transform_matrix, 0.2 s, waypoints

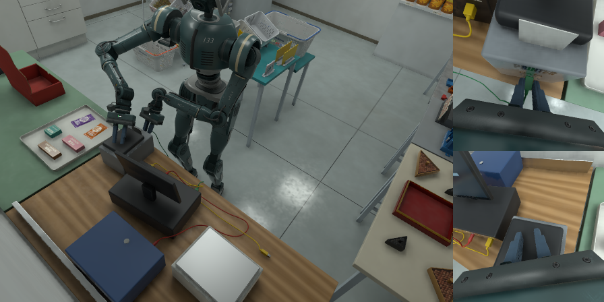R 561 -107 145, 67 29 -68, 40 -92 1, 24. L 396 -103 58, 55 -3 -83, -6 -100 0, 16. Base. Camera 1138 649 1080, -63 -26 -74, -48 87 10
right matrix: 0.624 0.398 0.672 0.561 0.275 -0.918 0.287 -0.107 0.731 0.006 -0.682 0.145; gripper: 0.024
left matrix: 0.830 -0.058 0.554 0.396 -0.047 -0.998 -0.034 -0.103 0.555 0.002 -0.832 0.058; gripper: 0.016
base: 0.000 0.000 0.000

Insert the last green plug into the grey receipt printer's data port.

right matrix: 0.643 0.395 0.656 0.560 0.287 -0.918 0.272 -0.109 0.710 0.013 -0.704 0.132
left matrix: 0.821 -0.058 0.568 0.410 -0.045 -0.998 -0.037 -0.104 0.569 0.005 -0.823 0.058; gripper: 0.000
